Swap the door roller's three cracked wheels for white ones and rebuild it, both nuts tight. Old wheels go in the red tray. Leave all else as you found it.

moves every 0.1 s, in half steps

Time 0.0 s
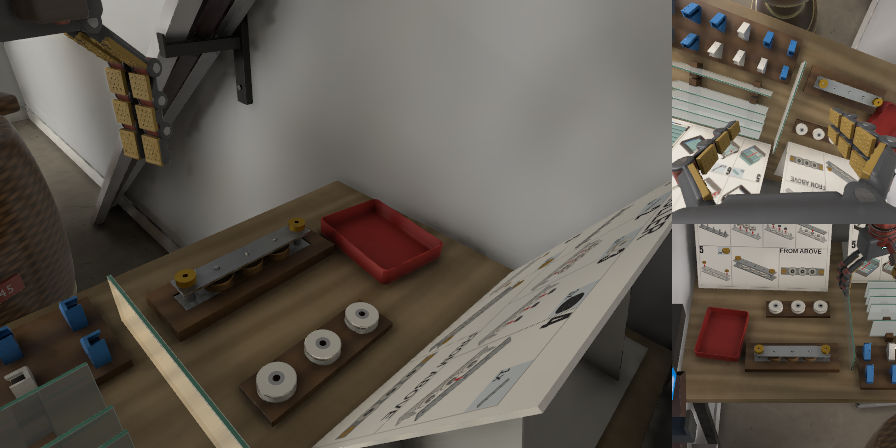C534 R452544320500600500542500591132e378411359

R498498500500500500460
R502506515500516500460
R509520539500542500460
R515534563500568500500
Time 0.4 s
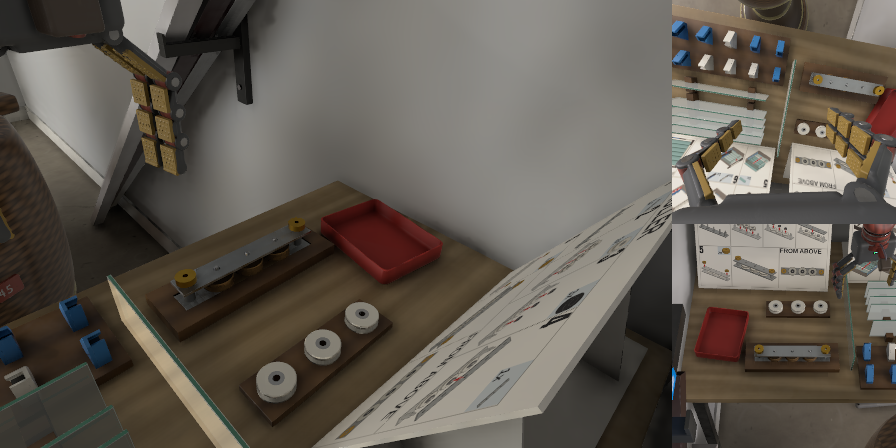C534 R454547325500600500560500580124e380411360

R521544581500584500460
R525548591500594498460
R525548593500598498460
R523548590500598498460
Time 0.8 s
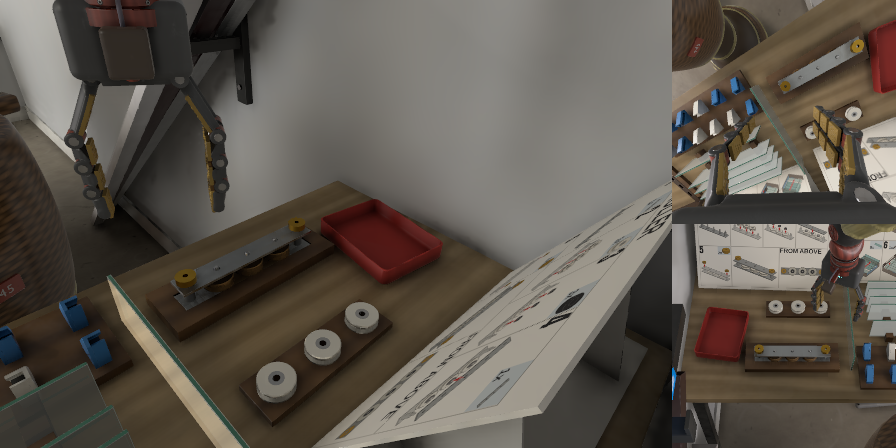C534 R459558344499600499597501523092e387414364

R524548588502596499460
R520542577502582499460
R516530560502564499460
R508516535501538496461
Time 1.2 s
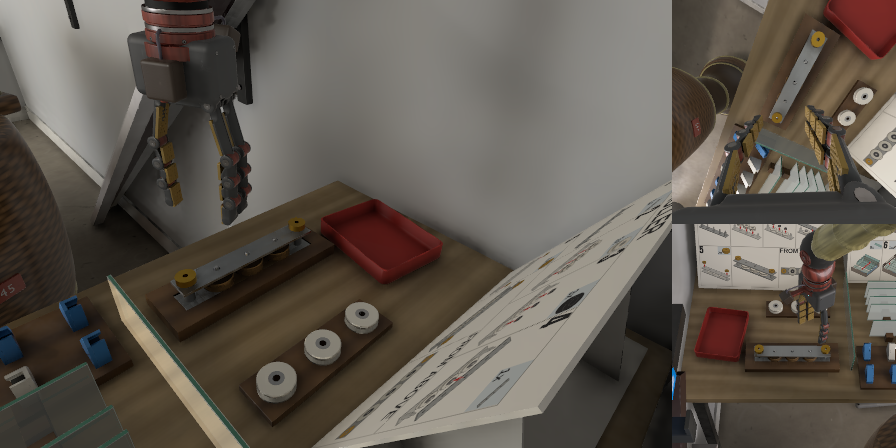C534 R464566359499600499595501469065e395418368

R499506512501516496500
R498498501502504499500
hold
hold
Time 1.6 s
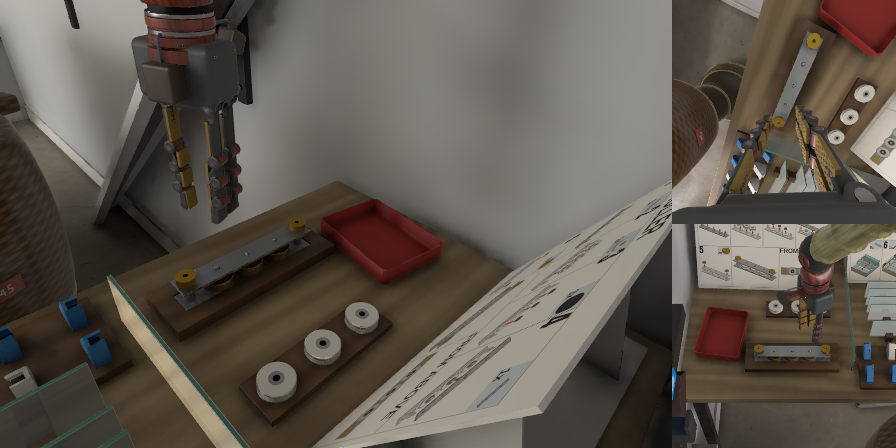C534 R464567360500600500594500466039e396418369

hold
R496496499
hold
R495494497
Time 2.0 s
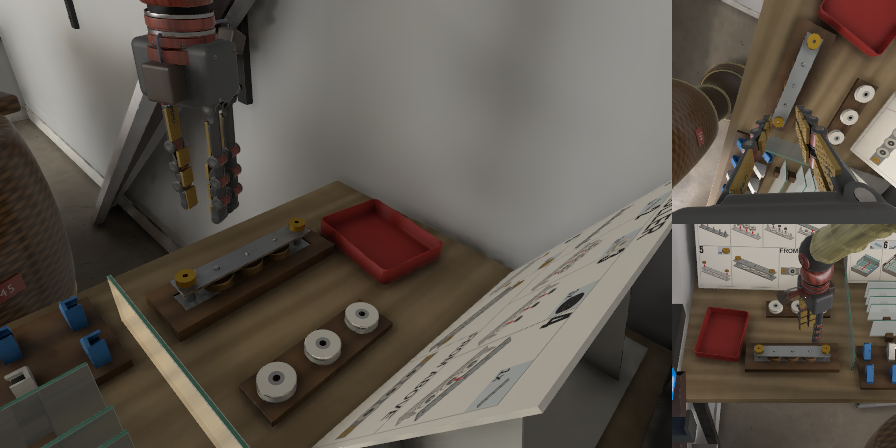C534 R464567360500600500594500466039e396418369

R495492497
hold
R496496499
hold
hold
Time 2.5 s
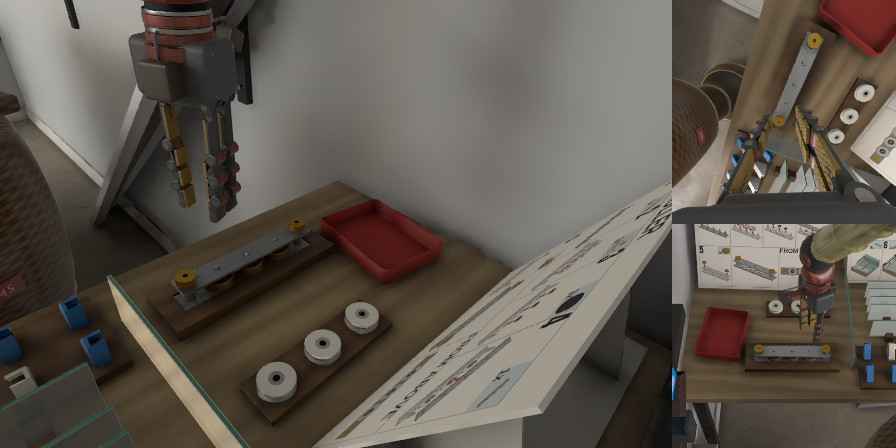C534 R463566360500600500594500466039e395418369

R491508494
R483526484
R474544473
R469556466
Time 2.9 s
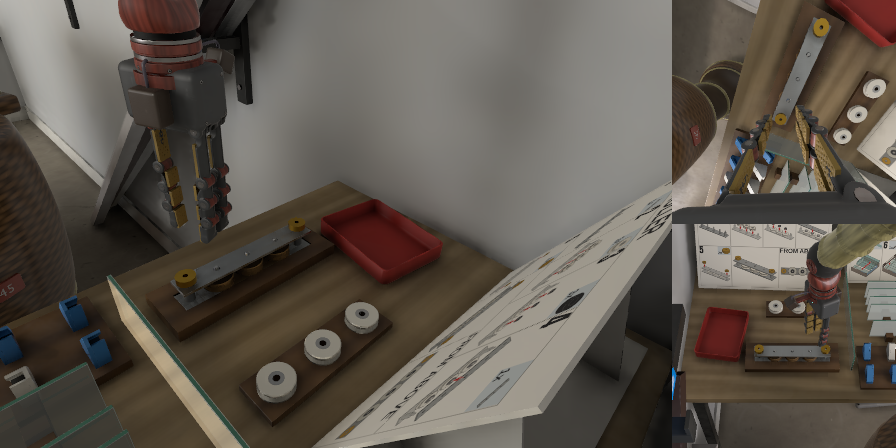C534 R460573356500600500594501466039e397420367

R471554468
R477540476
R485522486
R491506494
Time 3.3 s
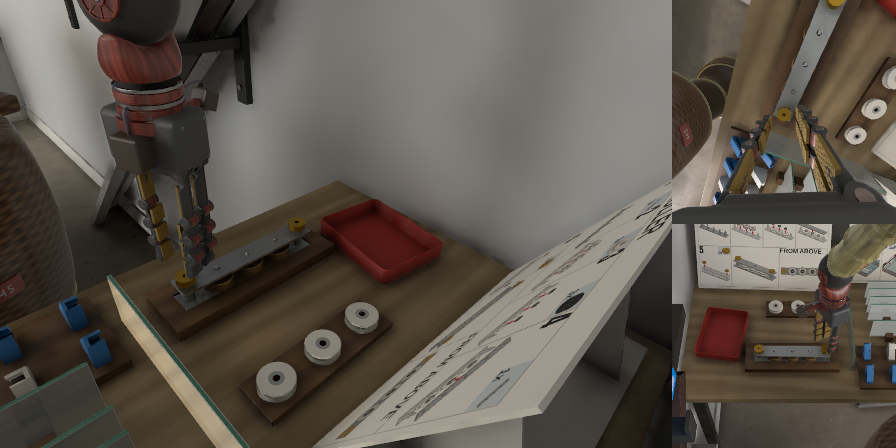C534 R456581351500600501594500466039e402423363

hold
hold
hold
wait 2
R500498500
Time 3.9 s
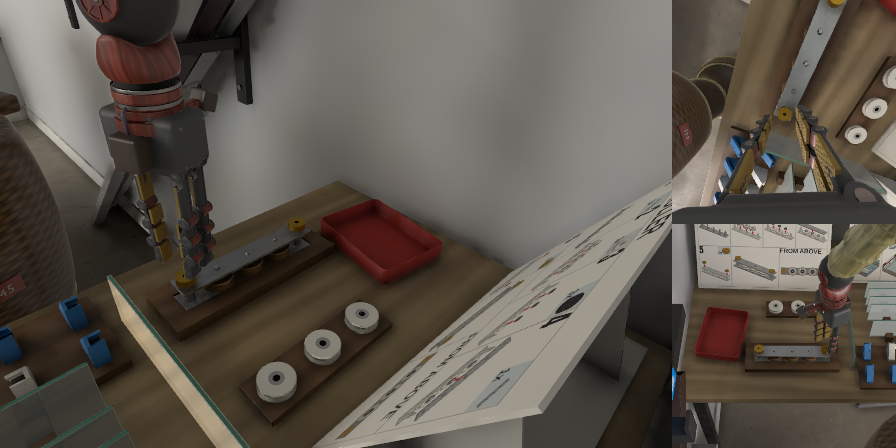C534 R456581351500600500594500466039e402423363

hold
hold
R498500500
R496514499
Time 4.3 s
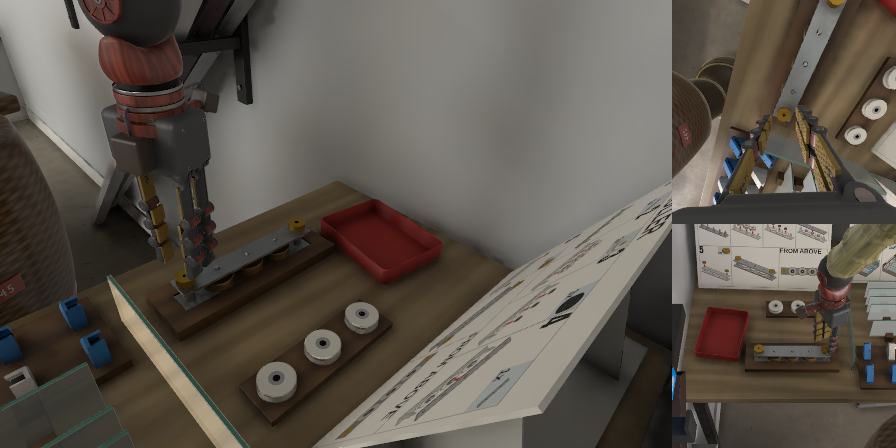C534 R457582352500600500594500466039e402424363

R497530497
R497534497
R498526500
R498512500
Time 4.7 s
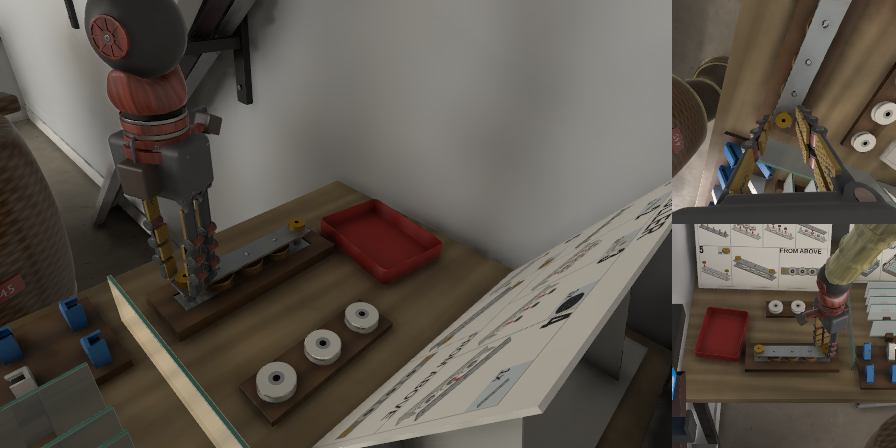C534 R457588351499600500594501466039e407427362

hold
hold
R498498500500500500475
hold
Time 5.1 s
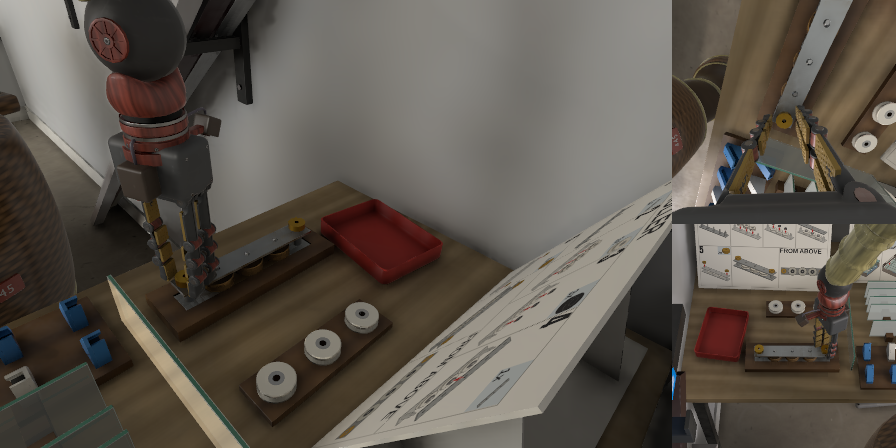C534 R456589351500600500594500466039e407428362

hold
hold
hold
hold
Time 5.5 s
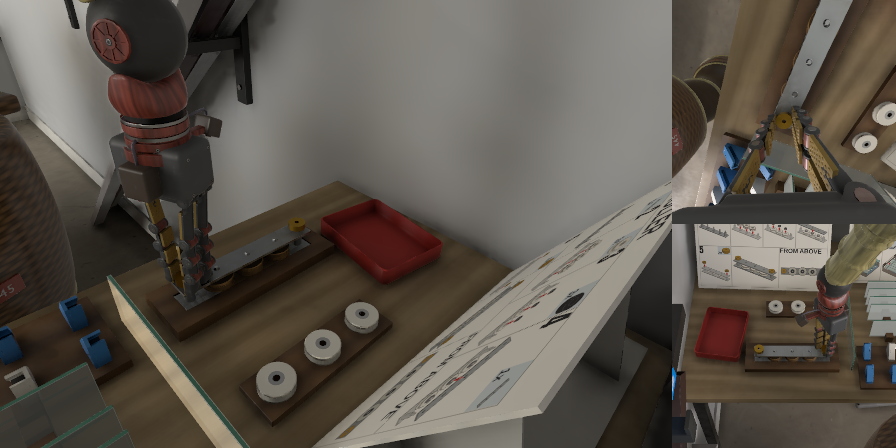C534 R456589351500600500594501466025e407428362

hold
hold
hold
hold
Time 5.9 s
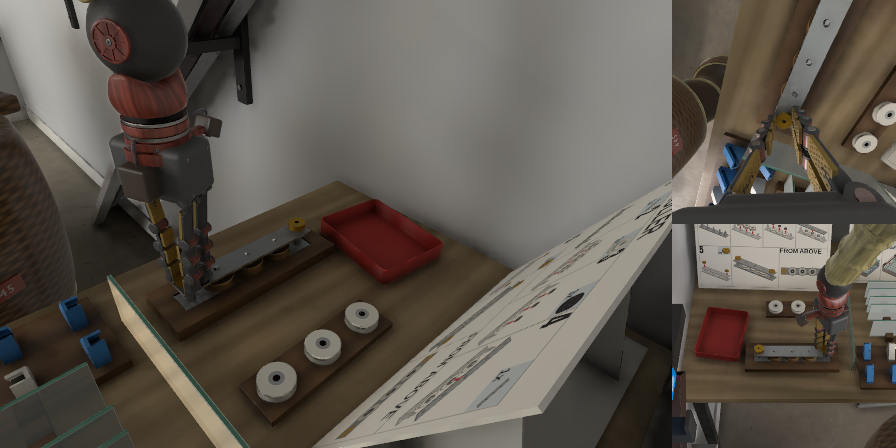C534 R456589351499600500594501466024e407428362

hold
hold
R498496500500458498500
R498496500500414498500
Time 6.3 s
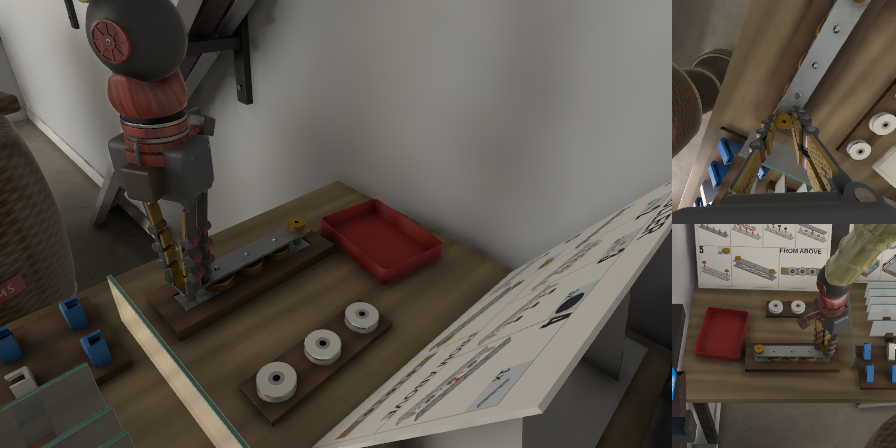C534 R456589351500600500599500485024e407428362

R498496500500396498500
R498496500500396498500
R498496500502394499500
R498496500502394500500
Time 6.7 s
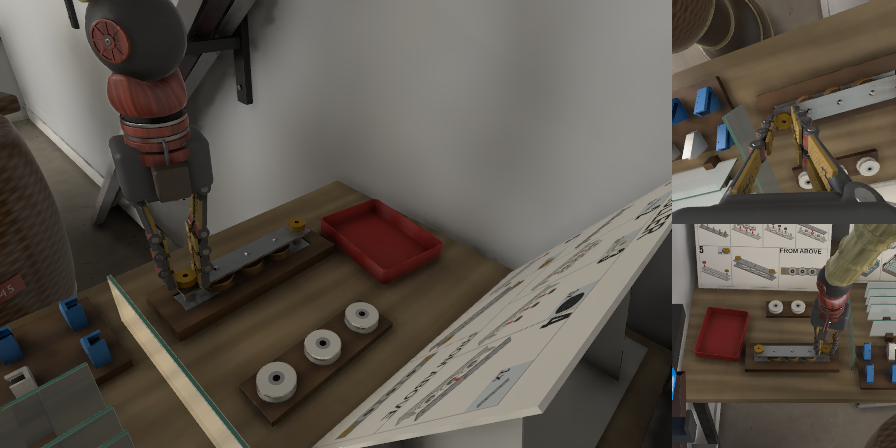C534 R456589351500600500581500558024e407428362

R498496500500396500500
R498496500500396498500
R498496500502394500500
R498496500502394500500
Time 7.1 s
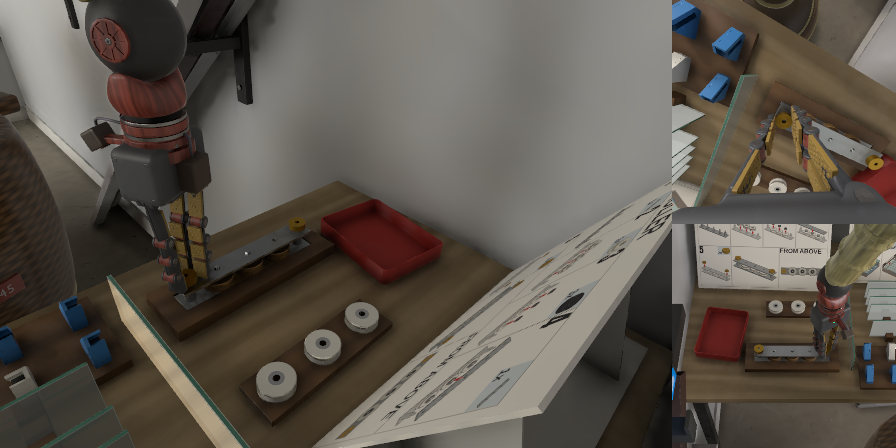C534 R456589351500600500518500598024e407428362

R498496500502396500500
R498496500500396500500
R498496500500394500500
R498496500500394500500
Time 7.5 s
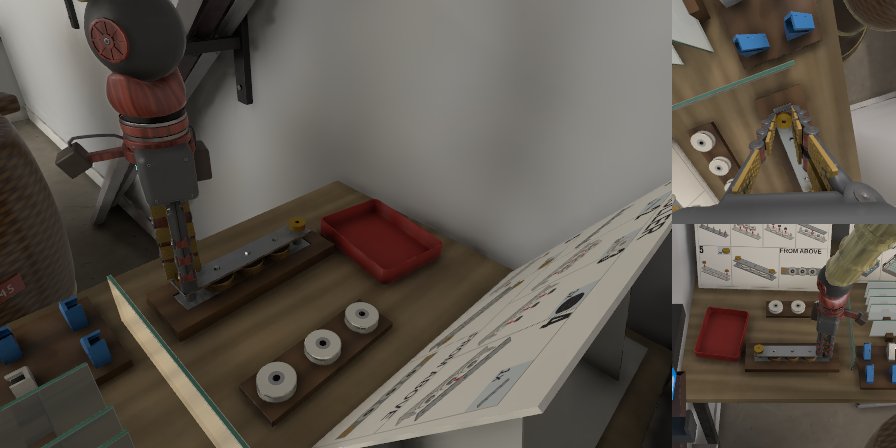C534 R456589351500600500444500583024e407428362

R498496500500396500500
R498496500500396500500
R498496500500394500500
R498496500500394500500
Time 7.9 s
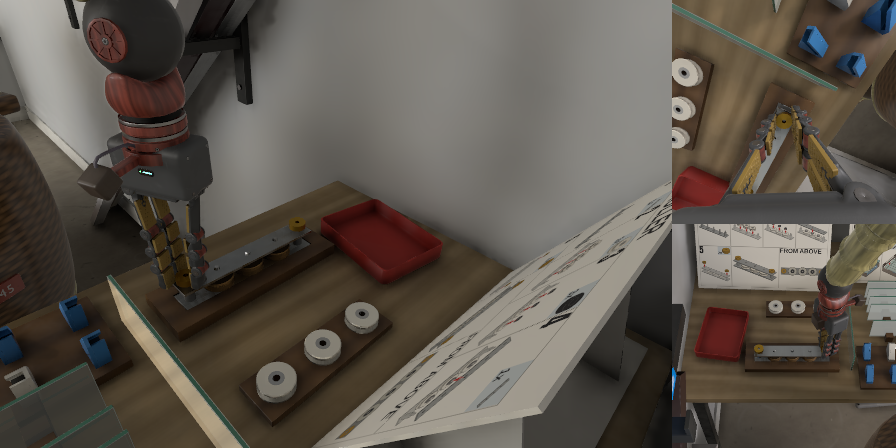C534 R456589351500600500402500521024e407428362

R498496500500396500500
R498496500500396500500
R498496500500394500500
R498496500500394502500e511502498
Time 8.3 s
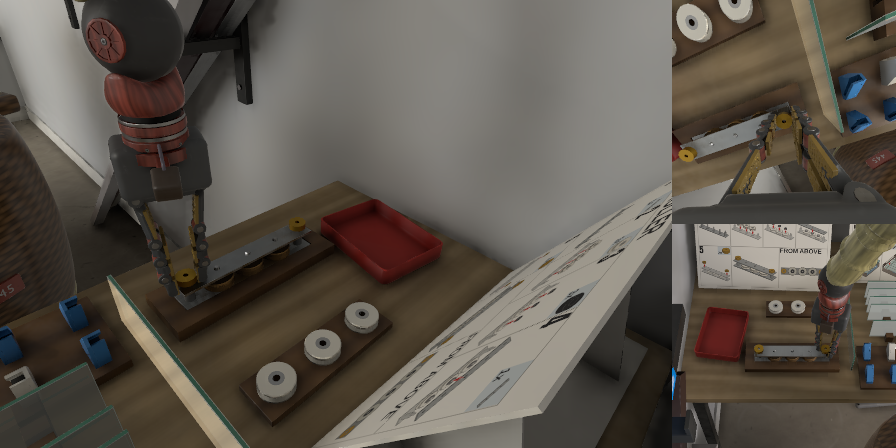C534 R457589351501600500415501447024e406428362

R498496500500394502500
R498496500500402500500
R496496499500438500500
hold
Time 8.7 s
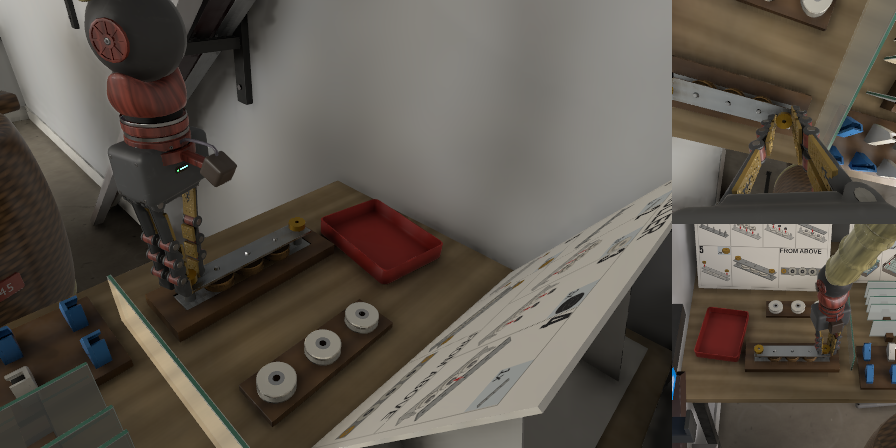C534 R457589351500600500456500410024e407428362

R496496499500496500500
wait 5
R496494499
hold
hold
hold
R498496500500500500510
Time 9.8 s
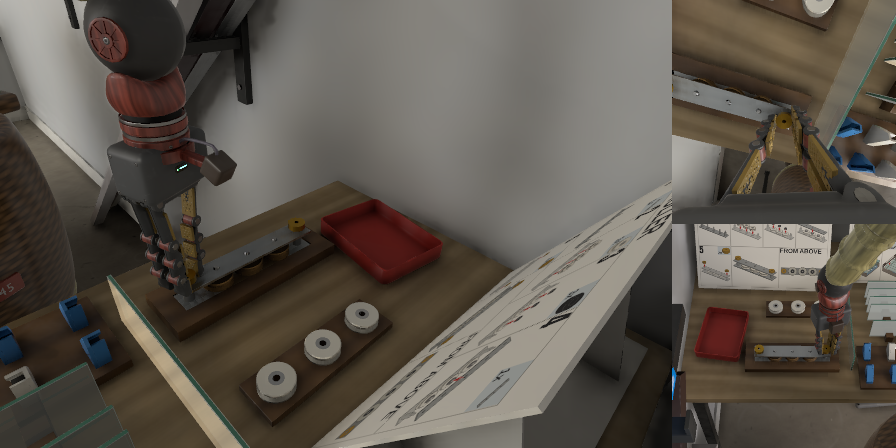C534 R456589351500600500457500410024e407428362

R498496500500500500509
hold
hold
hold
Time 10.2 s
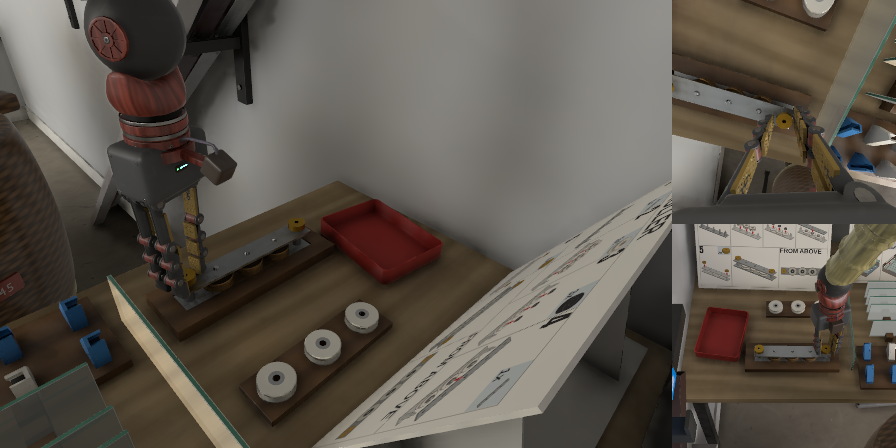C534 R456589351500600500457500410033e407428362

hold
R496496499500526500500
R496496499500570500500
R496496499500602500500
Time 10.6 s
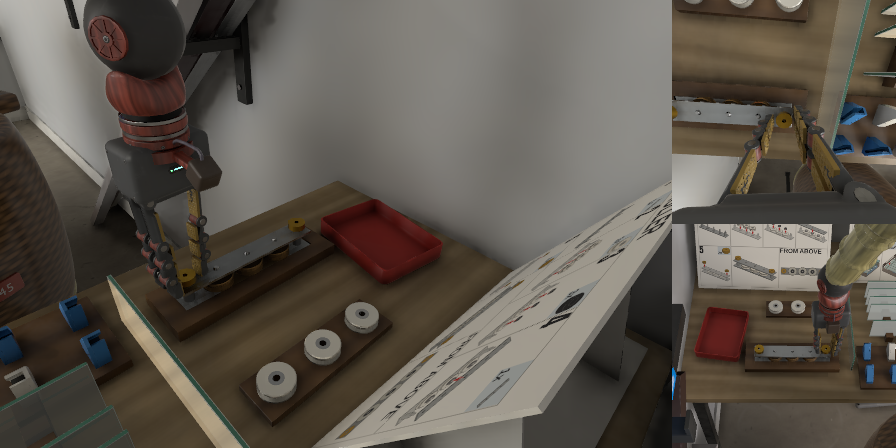C534 R456589351500600500437500422033e407428362

R498498500500612500500
R498498500500612500500
R498498500498614500500
R499496498498614500500
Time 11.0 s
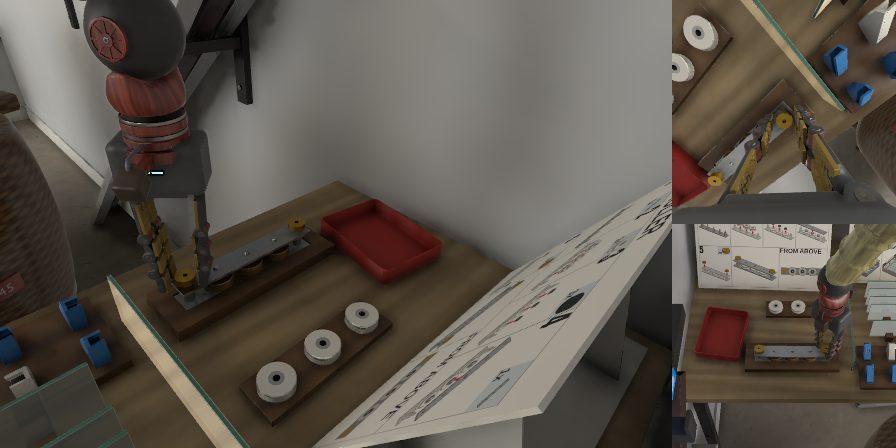C534 R456589351500600500400500504033e407428362

R498496500500614500500
R498496500500614500500
R496496499500614500500
R498496500500614500500
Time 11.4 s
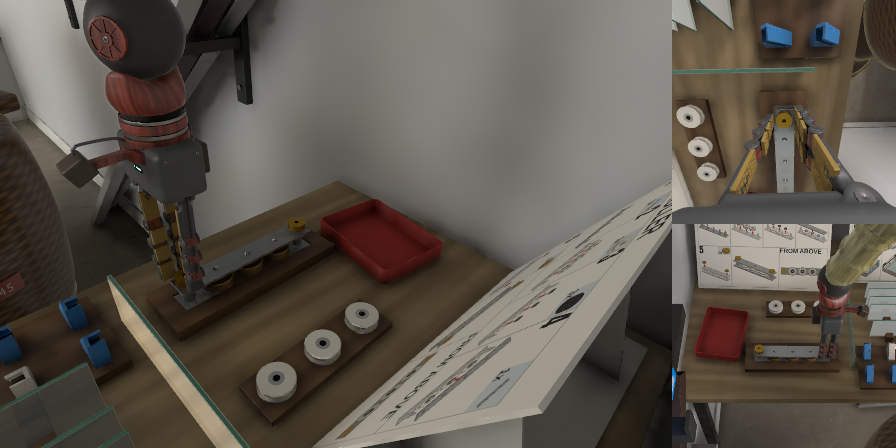C534 R456589351500600500435500576033e406428362

R498498500500614500500
R498498500500612500500
R496496499500612500500
R499496498500614500500
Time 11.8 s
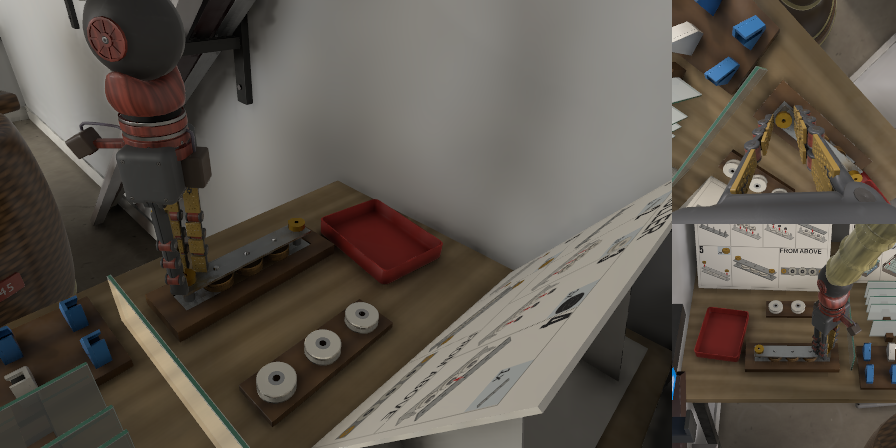C534 R456589352500600500502500600033e406428362

R499496498500614500500
R498496500500614500500
R496496499500614500500
R496498499500614500500
